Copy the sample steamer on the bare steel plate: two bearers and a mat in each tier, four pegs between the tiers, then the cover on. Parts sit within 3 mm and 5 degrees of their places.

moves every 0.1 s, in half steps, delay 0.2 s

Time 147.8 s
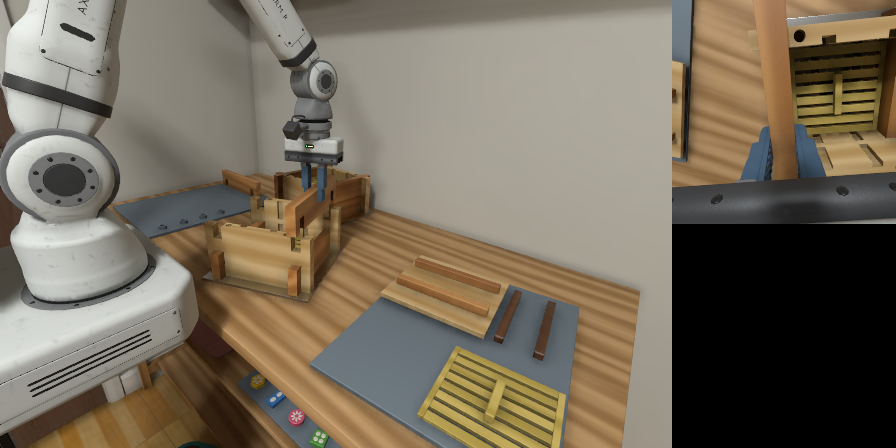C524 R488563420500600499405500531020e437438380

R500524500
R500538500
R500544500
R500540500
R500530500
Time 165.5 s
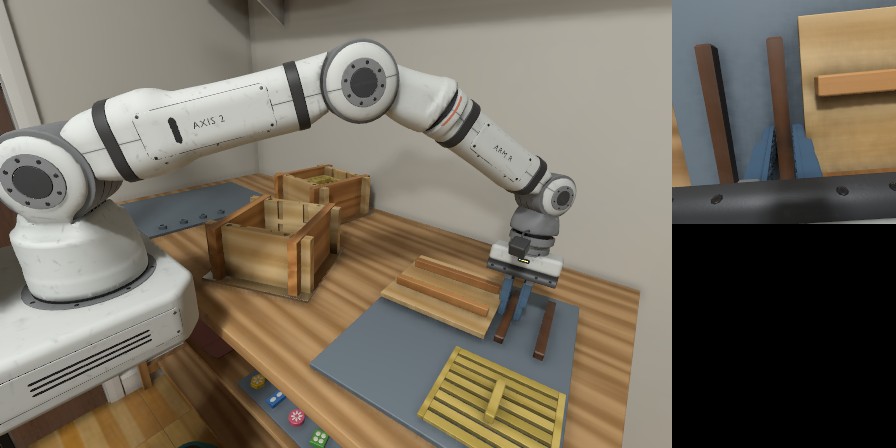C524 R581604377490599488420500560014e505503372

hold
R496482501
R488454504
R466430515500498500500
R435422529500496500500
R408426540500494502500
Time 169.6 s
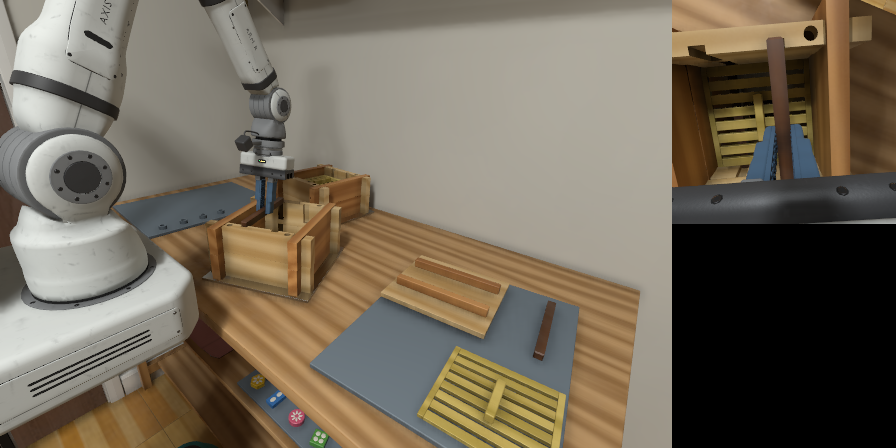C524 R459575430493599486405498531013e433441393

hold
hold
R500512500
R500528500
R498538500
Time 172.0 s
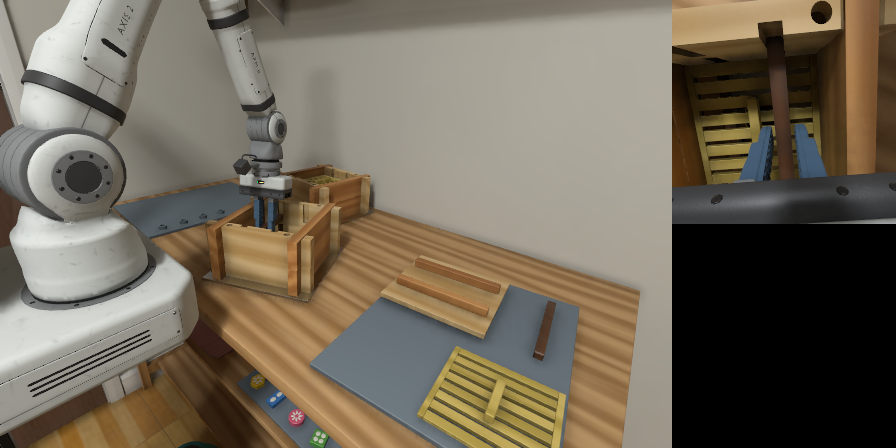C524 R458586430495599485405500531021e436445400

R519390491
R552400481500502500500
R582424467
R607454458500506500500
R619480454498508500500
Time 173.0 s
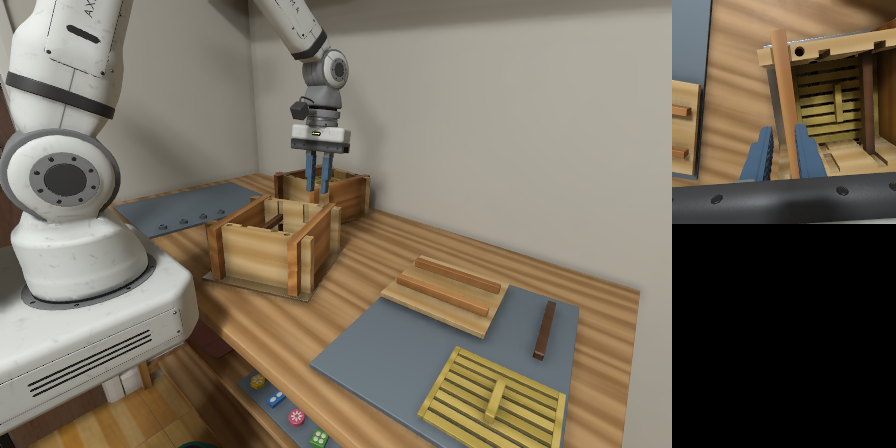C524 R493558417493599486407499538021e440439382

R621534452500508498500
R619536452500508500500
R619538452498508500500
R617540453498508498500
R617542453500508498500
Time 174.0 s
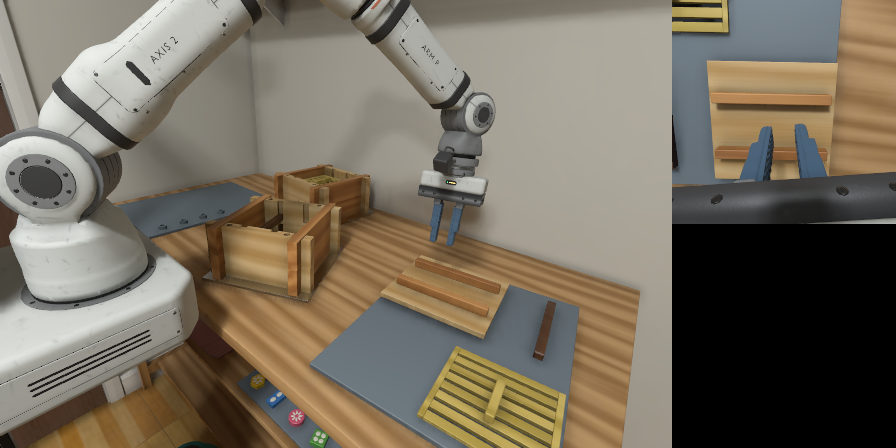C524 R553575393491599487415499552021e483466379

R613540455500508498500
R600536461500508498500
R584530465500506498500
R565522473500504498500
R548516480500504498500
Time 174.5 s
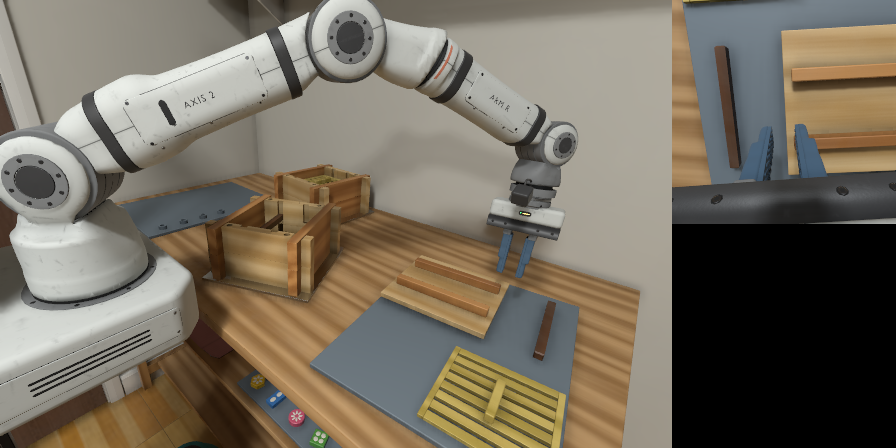C524 R584586381490599488419499558021e503500373

R527508490
hold
hold
hold
R502512482
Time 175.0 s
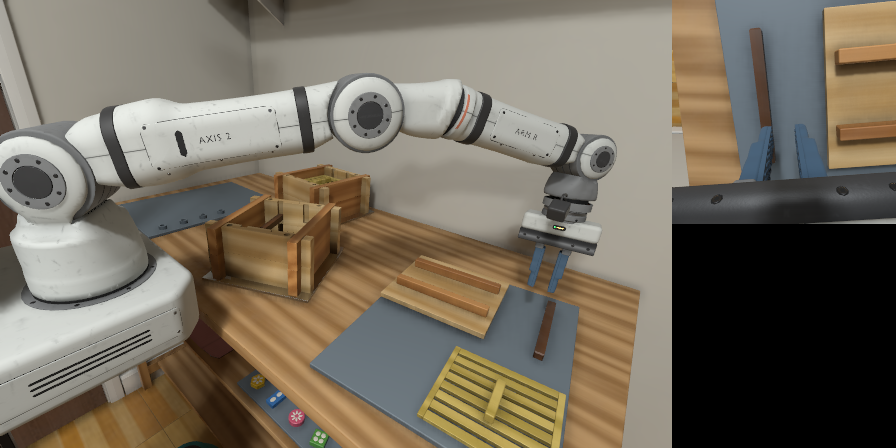C524 R592588377490599488420500560021e507513371

R503524463
R506538455
R505546461
R503550477
R503544490
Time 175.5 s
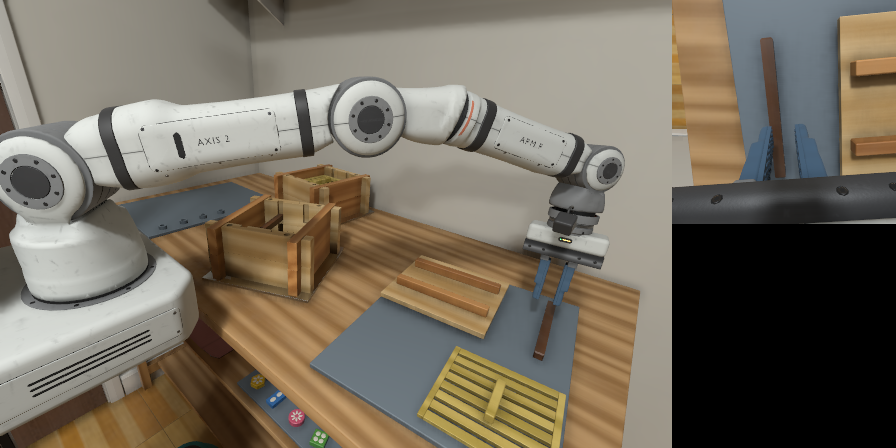C524 R593593371491599488420500560021e508515368

R500536500
R500526500
R498516500
hold
hold
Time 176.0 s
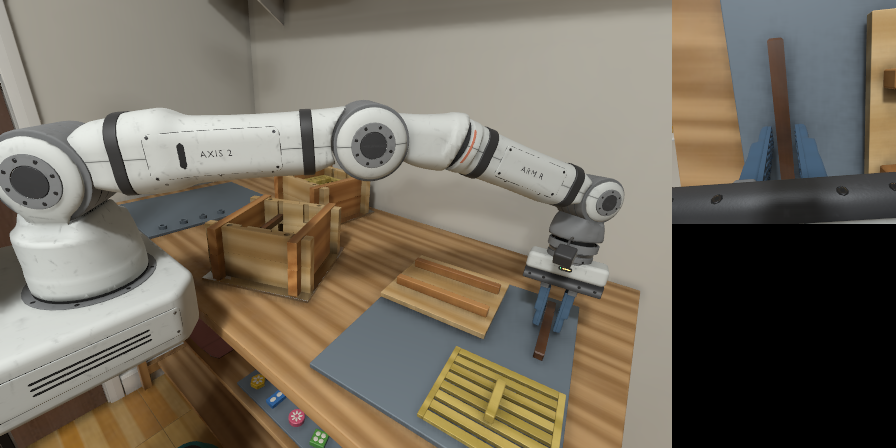C524 R593604368491599488420500560021e509522367

hold
R500498500500500500479
hold
hold
R500500500
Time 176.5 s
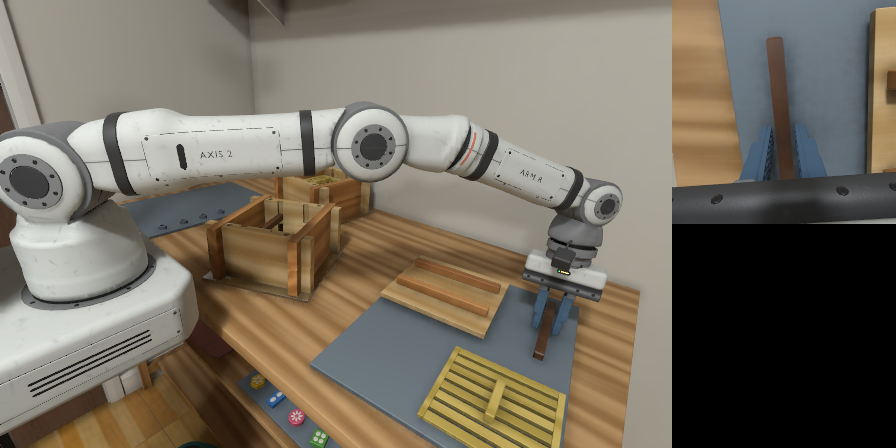C524 R593604368491599488420500560014e509522367

R500496500
R492470503
R481444509
R456426522500498502500
R432428533500496502500
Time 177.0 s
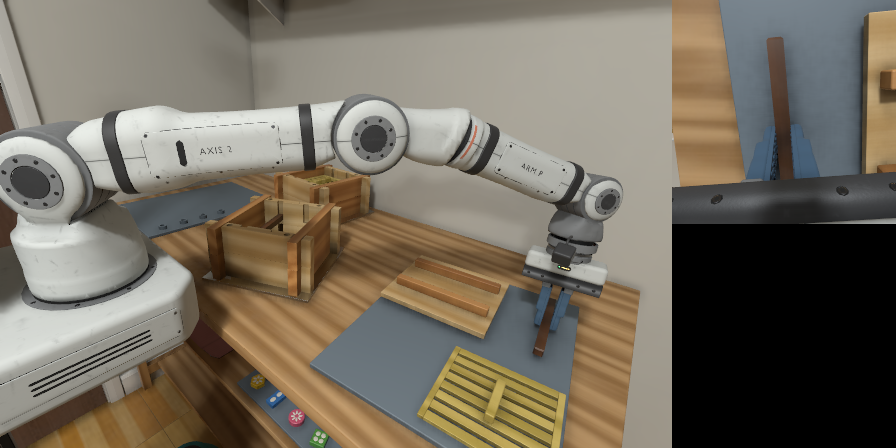C524 R592598369491599488420500560013e508514367

R411432542500494502500
R397440548500492502500
R392450550502490504500
R388460553502490504500
R386464553502492504500
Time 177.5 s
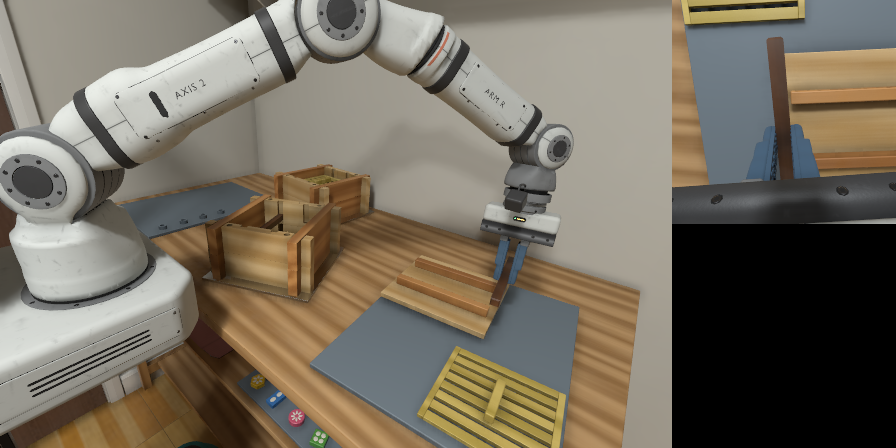C524 R569582380491599488416499555013e494479373

R386468555501492504500
R386472555501490504500
R384476555501490504500
R384478555502490504500
R384482557502492504500
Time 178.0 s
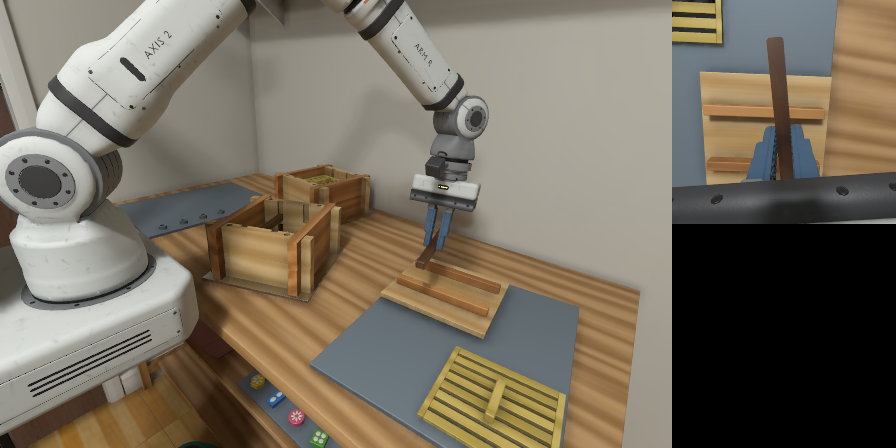C524 R539574394490599488412497548013e475458378

R384484557502492504500
R382486558501490504500
R382488558501490504500
R382492558501490504500
R384496555502492504500
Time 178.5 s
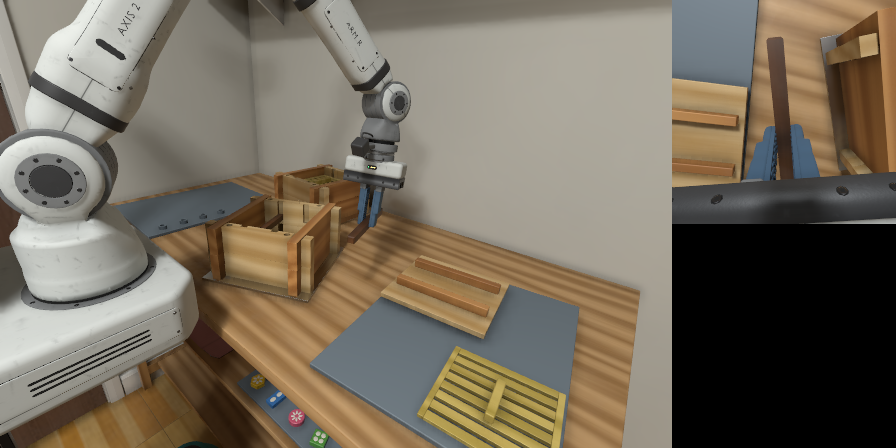C524 R512570407489599488409495541013e460448382

R388498555502492504500
R399500549502492504500
R413504544501492504500
R432504535
R451504526500496502500
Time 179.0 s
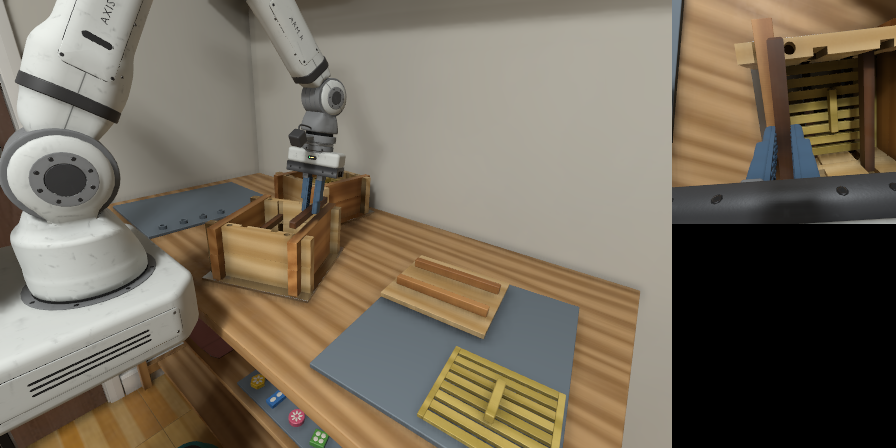C524 R483570420488599488406493534013e444442386

R472502516
hold
hold
hold
R500510500
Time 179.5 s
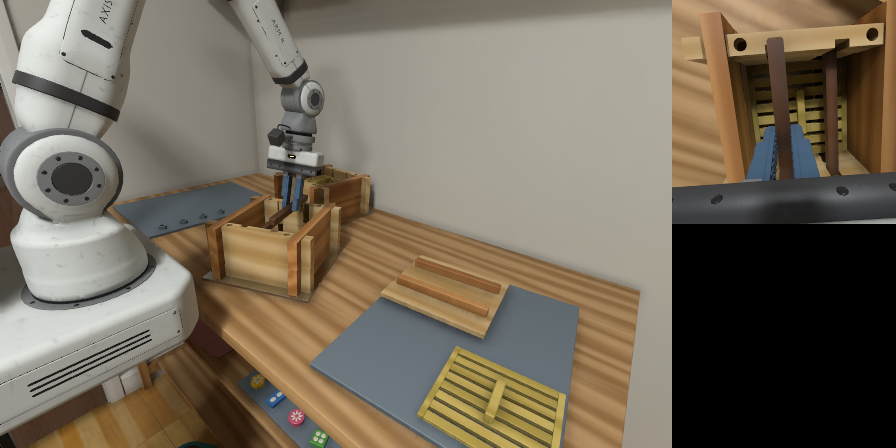C524 R474570424487598487405492531013e440441388

R500520500
R502520500
R502514502
R504508499
R506506497500500498500
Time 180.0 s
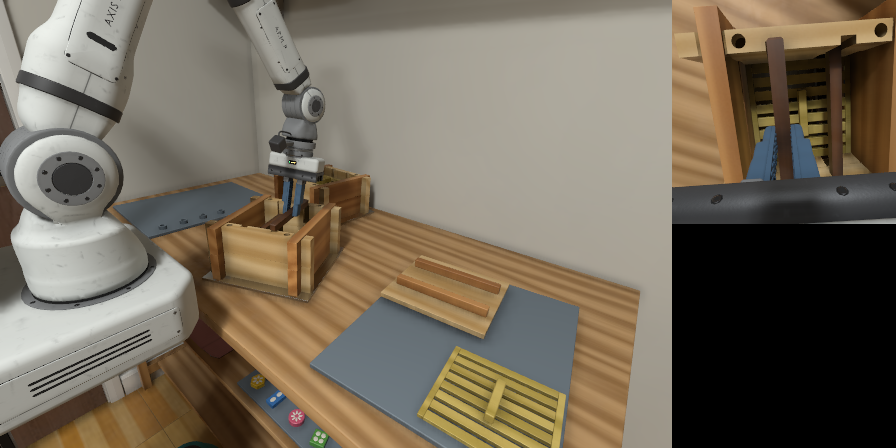C524 R475574424487598487405492531013e441442390

R506506497499500490500
R504506499496500484500
R500506500496500486500
R498508500
R498506500
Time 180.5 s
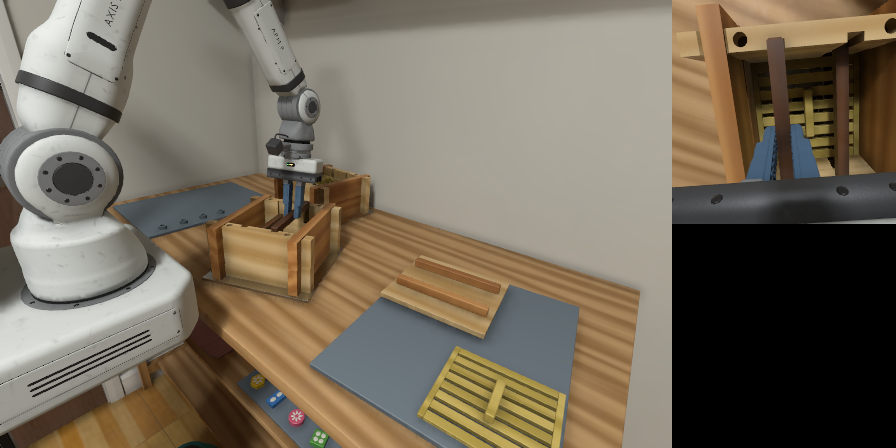C524 R475575424495599486405500531013e440442391

hold
R500500500
hold
R500502500
R500512500
R500524500
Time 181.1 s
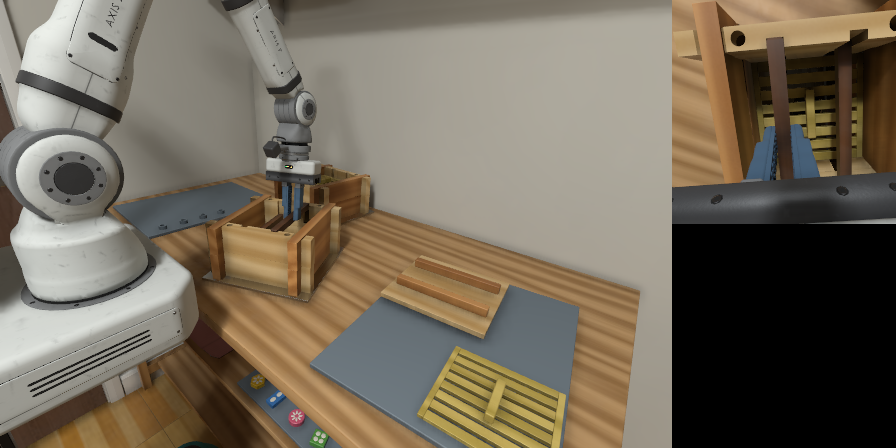C524 R475576424495599486405500531013e440443392

R500536500
R498540500
R498536498
R500526500500500500500
hold
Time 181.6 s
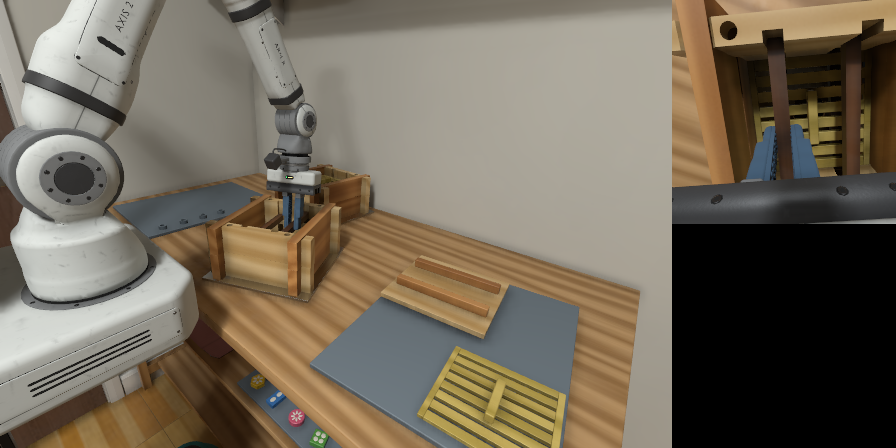C524 R475583424495599485405500531013e444446396

R500504500
hold
hold
R500504500500500500513
hold
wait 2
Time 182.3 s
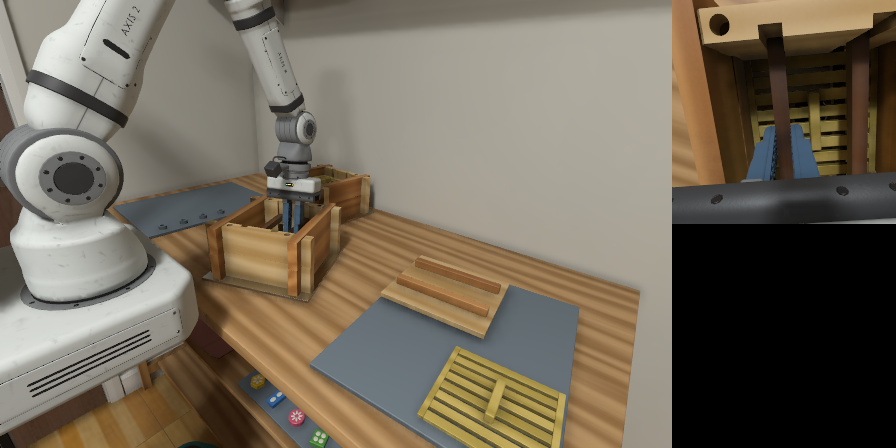C524 R475586424495599485405500531013e446447398

hold
hold
hold
hold
R500472500
R502440500
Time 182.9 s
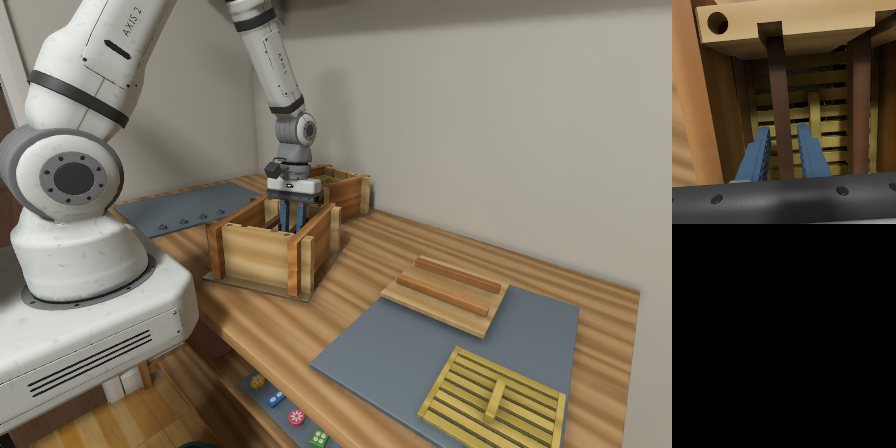C524 R475586424495599485405500531026e446447398

R503408496
R510394485
R531404462500502500500
R552426435502504500500
R570458416502506500500
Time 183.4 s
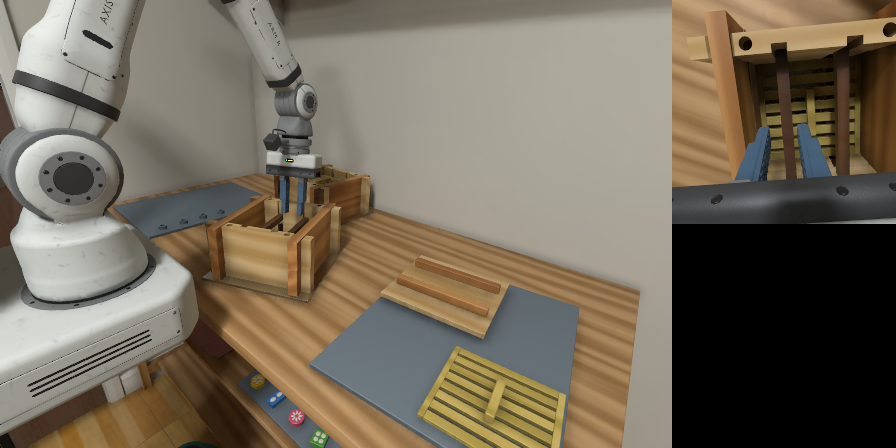C524 R477567422496599486405500531026e436438384

R577484407502508500500
R579504405502510500500
R579516405504510498500
R579524405504510498500
R579530405502510498500
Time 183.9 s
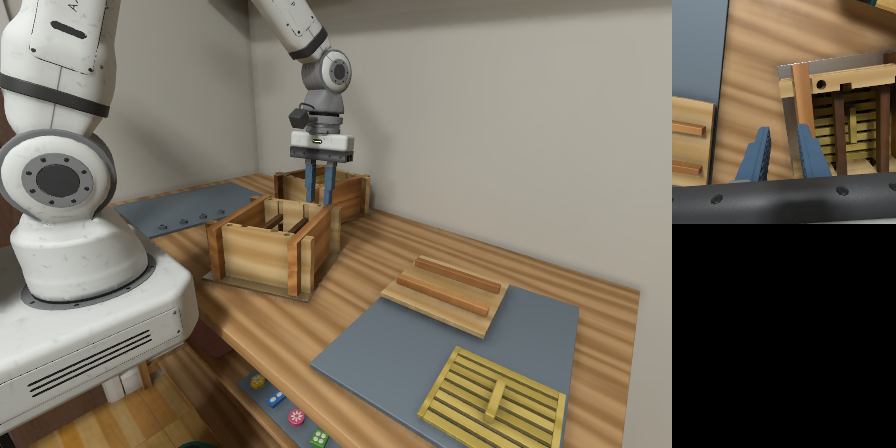C524 R493559403495599489407499537026e438437375

R579534405502510498500
R577536407503508496500
R577538407503508496500
R577540407502510498500
R577542407502510498500
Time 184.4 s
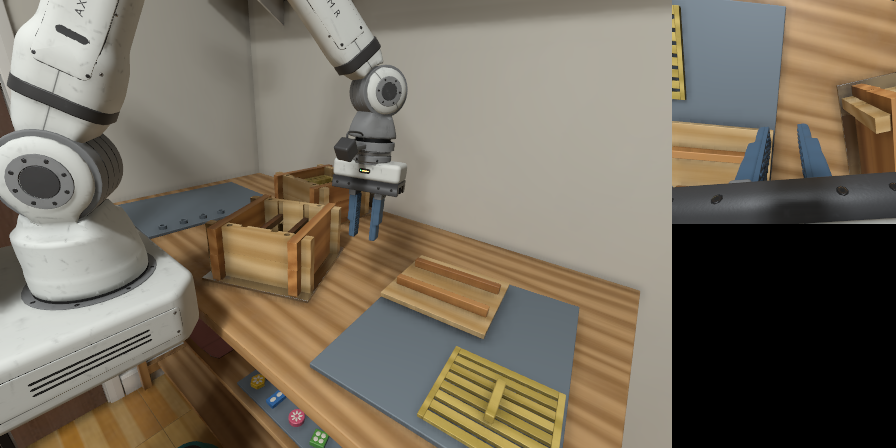C524 R513567379495600493411499545026e452441368

R575544408502510498500
R575542408503510496500
R577542407503510496500
R575542410501510496500
R572540414502508498500
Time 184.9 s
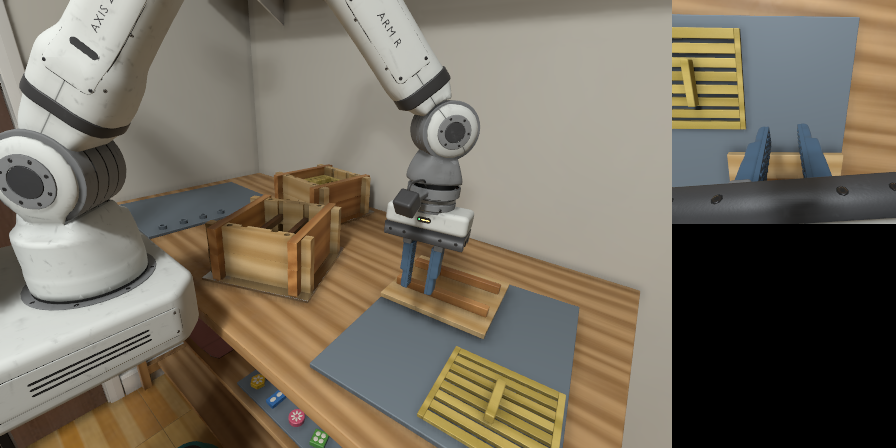C524 R534578353497600497415499553026e472453355

R563534423502508498500
R552528435502506498500
R540520450501506496500
R530514464
R516506482
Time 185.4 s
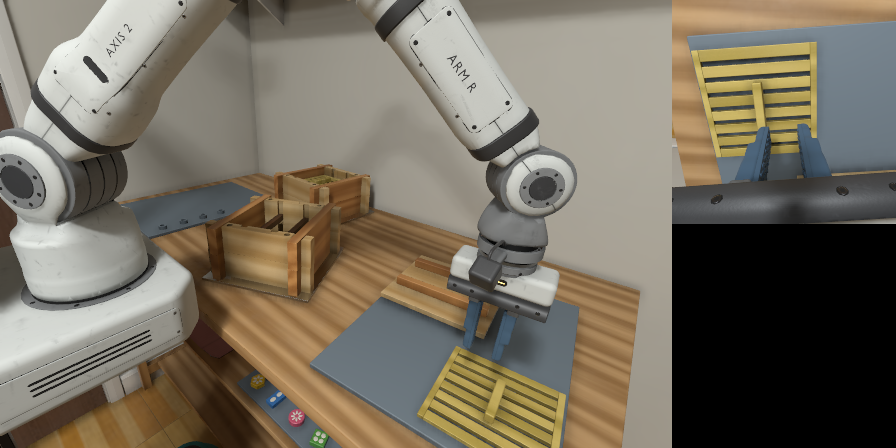C524 R549586335498600499419499559026e482464346

R505502493
hold
hold
R500522500
R498544500
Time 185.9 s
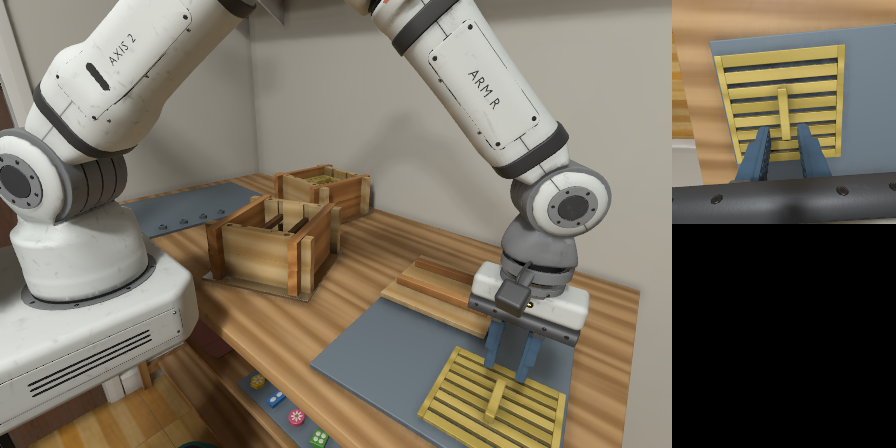C524 R553588330499600500420499560026e485467343

R498556500
R500552500
R500540500
R500530500
R500516500
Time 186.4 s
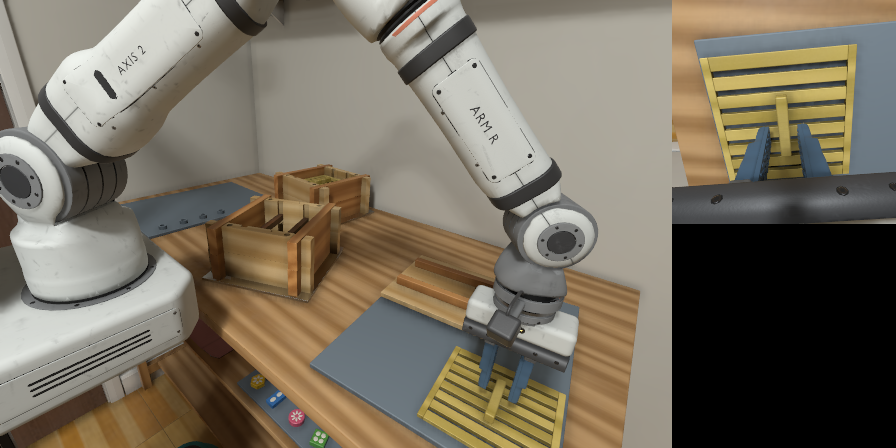C524 R553599330499600500420499560026e490474342

hold
hold
hold
R500500500500500500474
hold
hold
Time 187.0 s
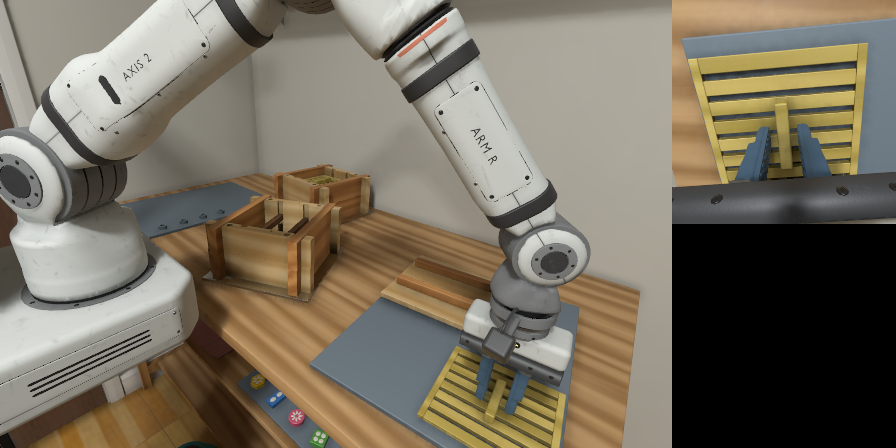C524 R553602330499600500420500560026e491475342

hold
hold
hold
R498484502
R493454507
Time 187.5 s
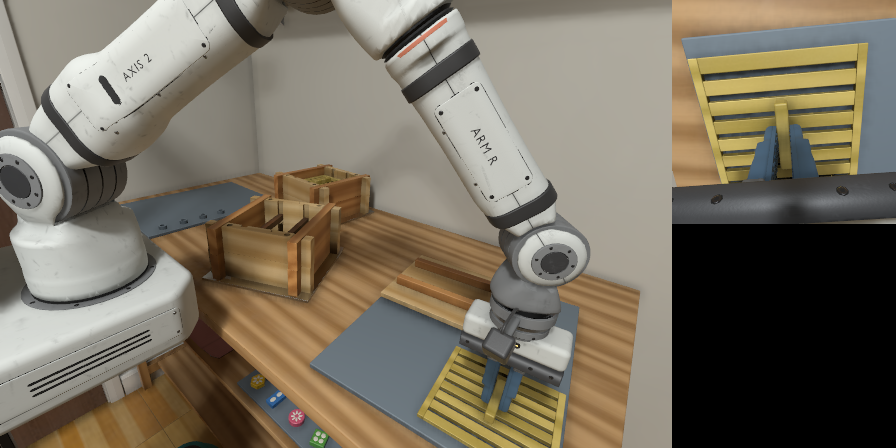C524 R553602330499600500420500560011e491475342

R479428525
R460416548500498500500
R440420568500494502500
R428430580500492502500
R422444587500490500500
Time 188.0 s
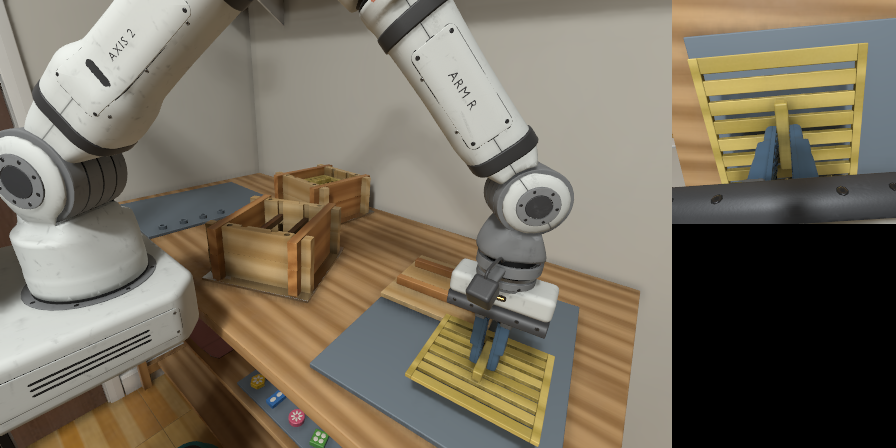C524 R547588337500600500419500559011e483465346

R419454591500490500500
R417462593502490502500
R416468596502490502500
R416472596500490502500
R414476598500490502500
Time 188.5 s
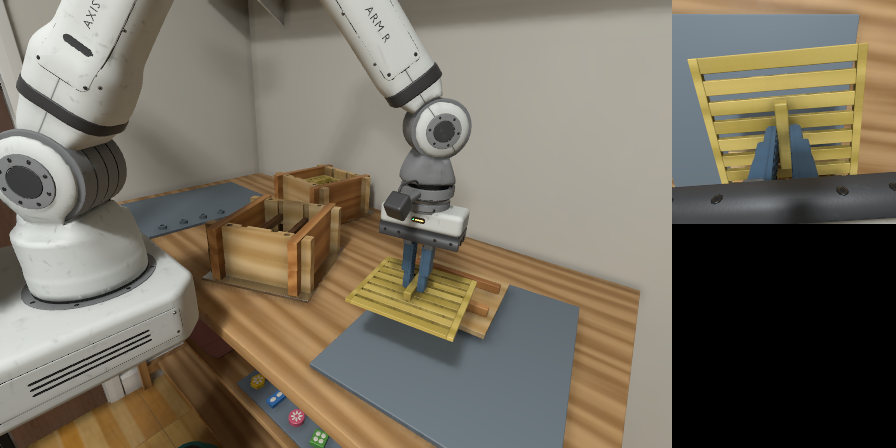C524 R527574360500600500414500552011e465448357

R414480598500492502500
R414482596502492500500
R414484598502490500500
R414488598502490502500
R414492598500490502500
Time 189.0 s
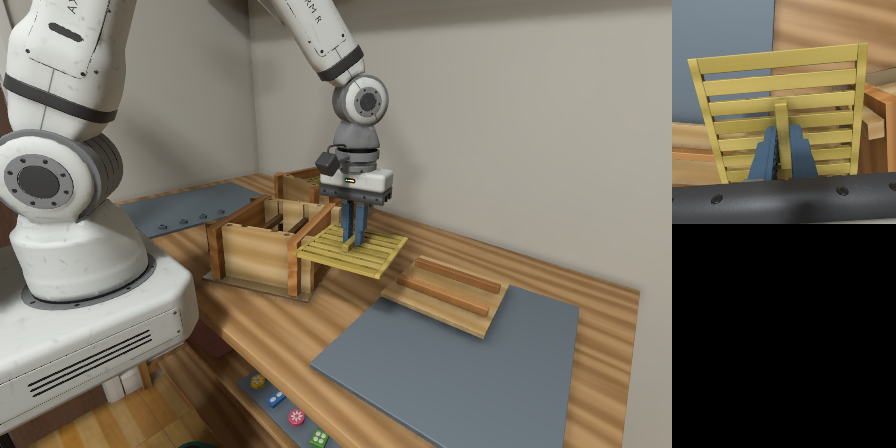C524 R502568387500600499410500544011e444438369

R414494598500490502500
R414496598502490502500
R414498598502490502500
R421502591500492502500
R432504579500492502500
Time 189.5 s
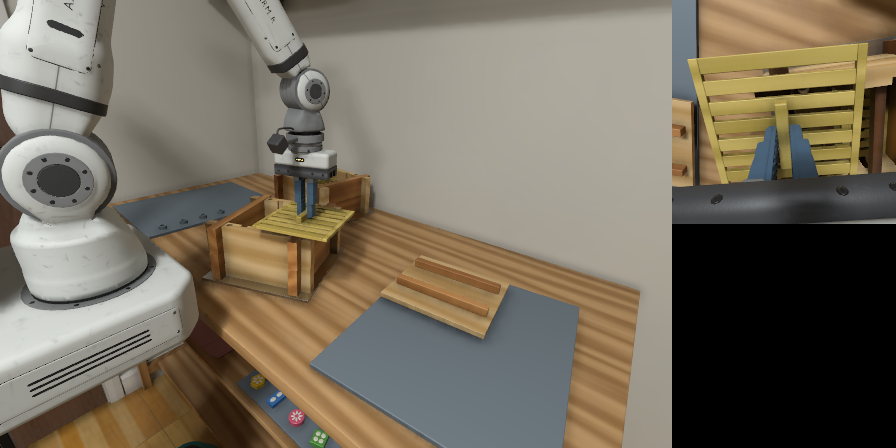C524 R482567409500600499407500537011e435436375

R446506563
R460504548502496500500
R474502532
R488502514
hold
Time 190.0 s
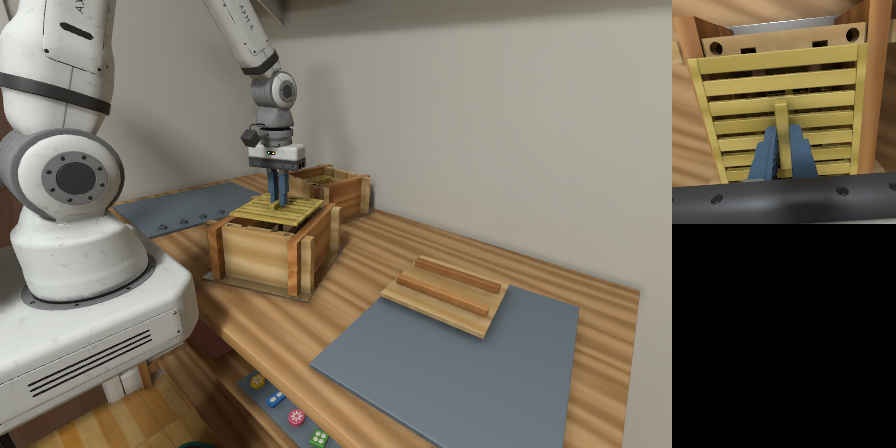C524 R467568427500600499405501532011e429436382

hold
hold
R500510500500498500500
R502522500
R502526500
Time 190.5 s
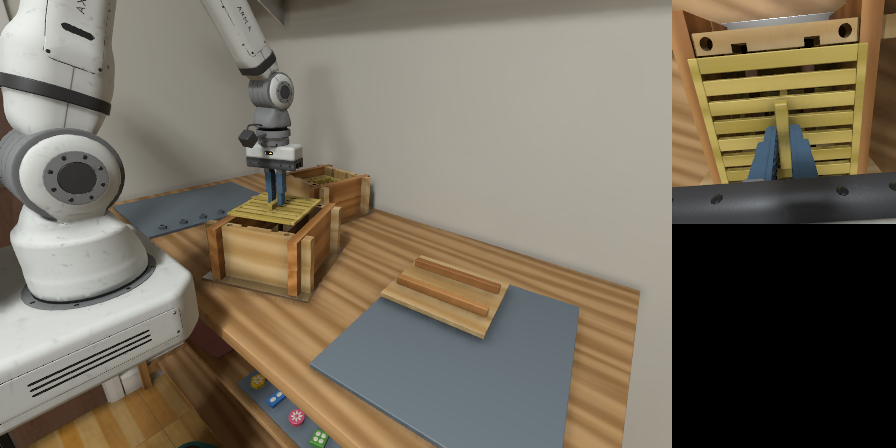C524 R467568427500600499405500531011e429436382

R500524500
R498528500
R498536500
R500536500
R500530500
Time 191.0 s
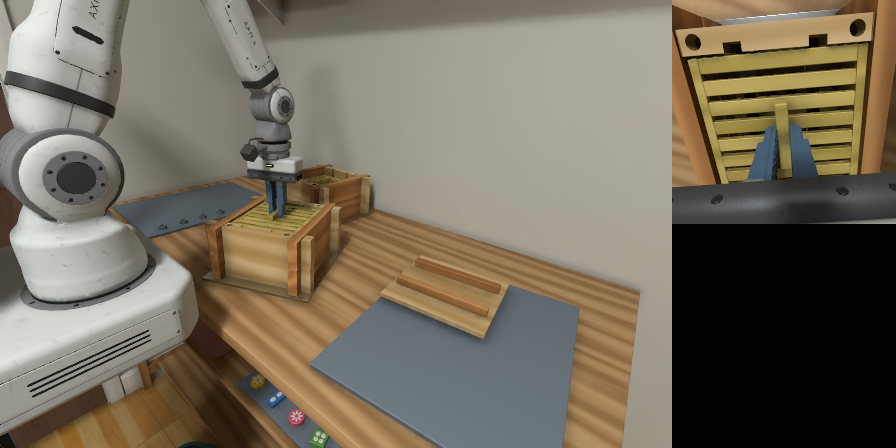C524 R466577427500600499405500531011e434439388

R500516498
hold
hold
R500502500500500500510
hold
hold
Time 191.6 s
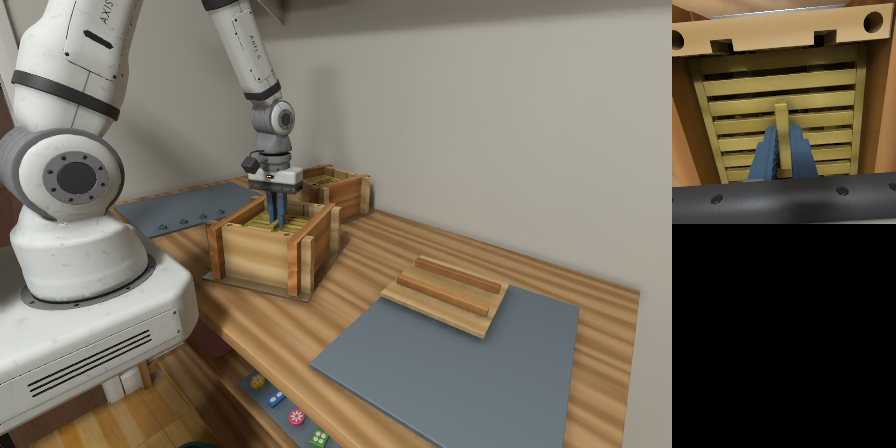C524 R466580427500600499405500531011e437441391

hold
hold
hold
R500470500
R502440500
R516410496500502500500
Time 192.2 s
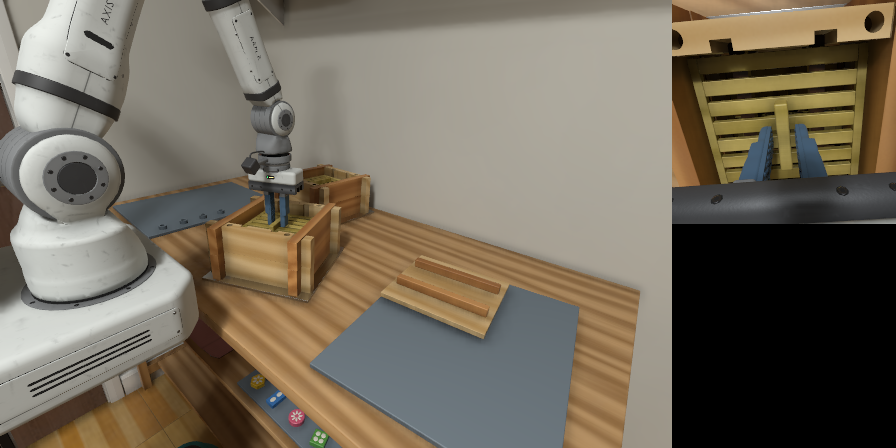C524 R466581427500600499405500531021e437441391

R533402492500506500509
R567418485500524500500
R596446478500542500500
R615478473500558500500
R621500470498564500500
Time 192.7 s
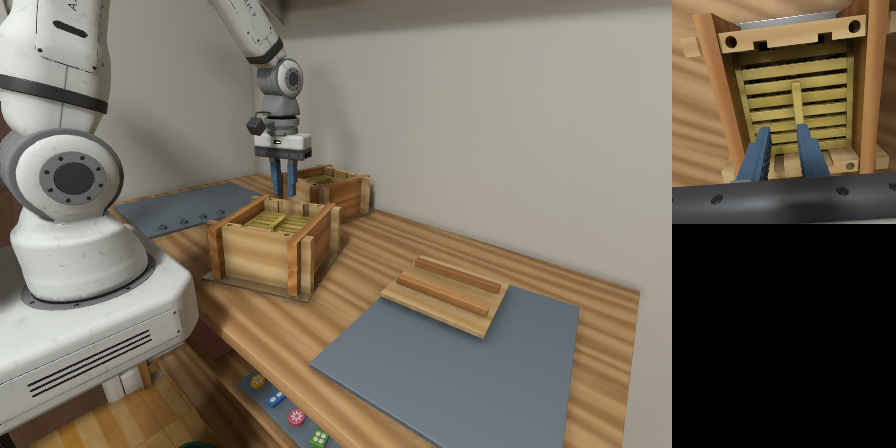C524 R473561425500600499407500537029e429435378

R621516470498568500500
R621524470500568500500
R619530471500568498500
R617532469500568498500
R617536471500568498500
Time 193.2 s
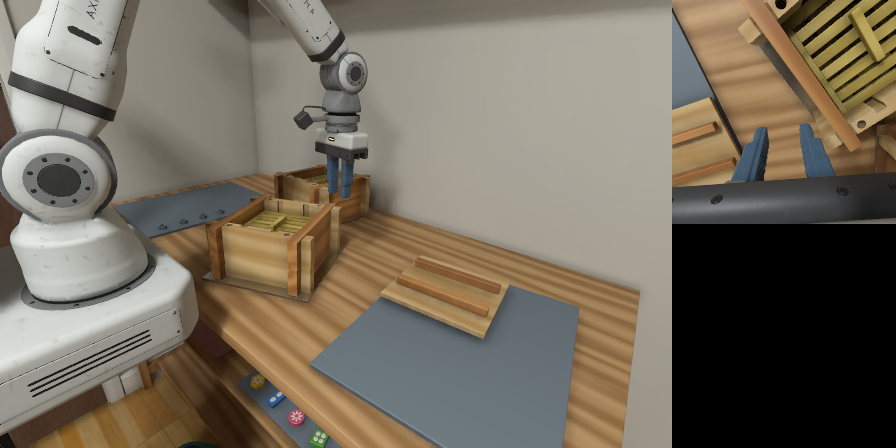C524 R507561417499600500447500585030e449442381

R617538471500570498500
R617540471500570498500
R615540471500568498500
R614542473500566500500
R610540474500564500500
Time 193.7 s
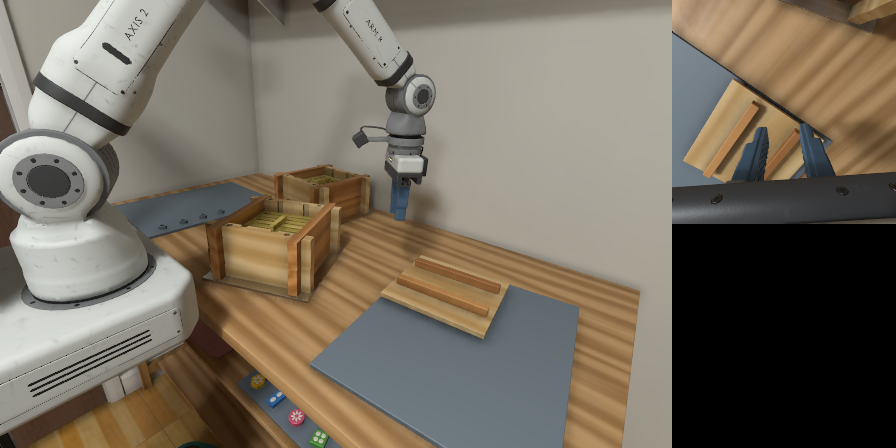C524 R537570410499600500505500600030e471456382

R598534477500556498500
R580526480500548498500
R560518484500536498500
R543514490500526498500
R524508495500514498500
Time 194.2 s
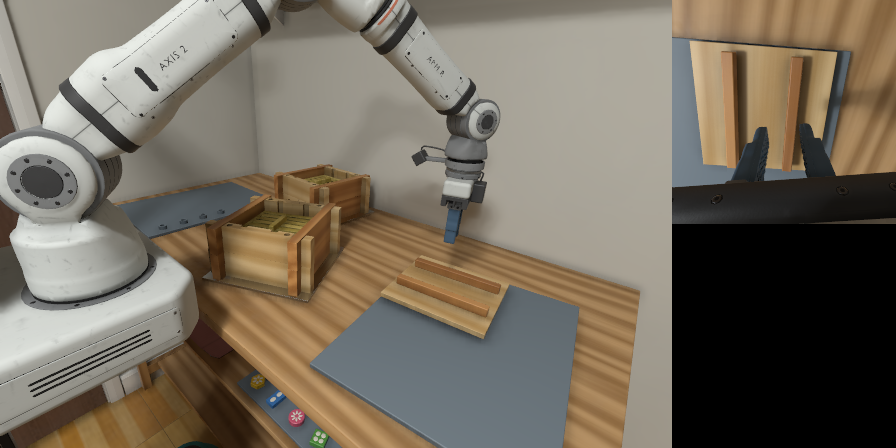C524 R560578404499600500550501587030e485470381

hold
hold
hold
R495520505
R491542507
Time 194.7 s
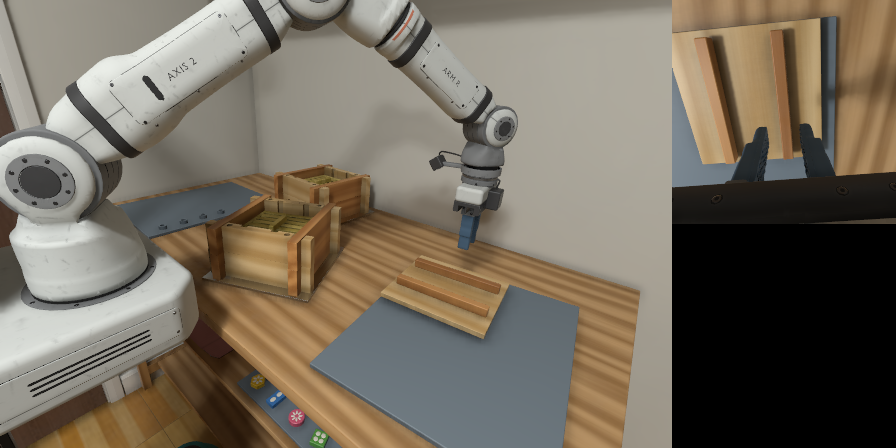C524 R566580403499600500560501580030e489474380

R489560507
R493562505
R494558503
R498548500
R500538500
